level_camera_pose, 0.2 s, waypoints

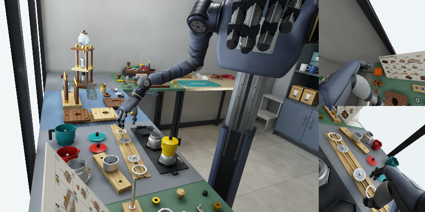R -106 467 952, 0 100 -1, -68 0 -73, 60, tips 15 10 124, 24 84 125, 6 84 125, -10 40 66, -21 39 60. L 119 2 299, 0 100 0, 50 0 87, 96, tips 15 12 123, 21 -106 124, 4 -106 125, -13 -107 122, -28 -104 102. Base. Camera 538, 4 35 94, 99 -11 0
R473617488500600499432500427060t500500500i500500500m500500500r500500500l500500500 L530500325500600500550500587096t500500500i500500500m500500500r500500500l500500500 B500500500

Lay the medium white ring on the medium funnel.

R467621491500600500424500435060
